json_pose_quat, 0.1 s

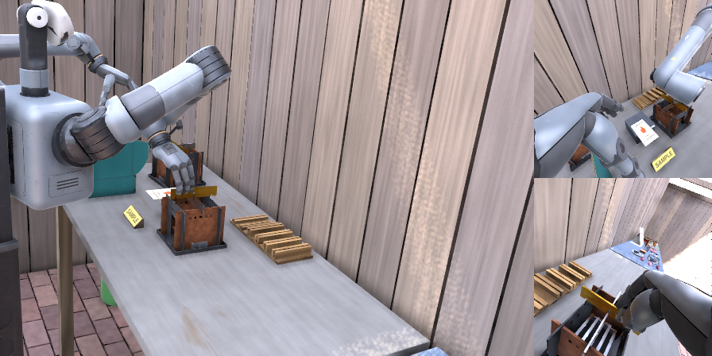R 400 -172 168, 21 -20 -96, -25 -96 14, 0, tips 17 41 123, 24 55 125, 6 53 124, -13 50 121. L 418 165 331, -21 -41 -89, -86 51 -4, 96, tips 17 13 122, 29 -106 123, 6 -107 125, -18 -107 121. Camera -645 -1295 751, 74 59 -33, 65 -75 10
{"right": {"position": [0.400, -0.172, 0.168], "rotation": [0.087, 0.983, -0.114, 0.119], "gripper": 0.000, "thumb": [0.017, 0.041, 0.123], "index": [0.024, 0.055, 0.125], "middle": [0.006, 0.053, 0.124], "ring": [-0.013, 0.050, 0.121]}, "left": {"position": [0.418, 0.165, 0.331], "rotation": [0.199, 0.475, -0.847, 0.133], "gripper": 0.096, "thumb": [0.017, 0.013, 0.122], "index": [0.029, -0.106, 0.123], "middle": [0.006, -0.107, 0.125], "ring": [-0.018, -0.107, 0.121]}}

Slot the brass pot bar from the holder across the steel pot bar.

{"right": {"position": [0.399, -0.172, 0.164], "rotation": [0.086, 0.983, -0.117, 0.111], "thumb": [0.023, 0.076, 0.104], "index": [0.022, 0.031, 0.113], "middle": [0.006, 0.046, 0.120], "ring": [-0.012, 0.044, 0.118]}, "left": {"position": [0.418, 0.164, 0.331]}}
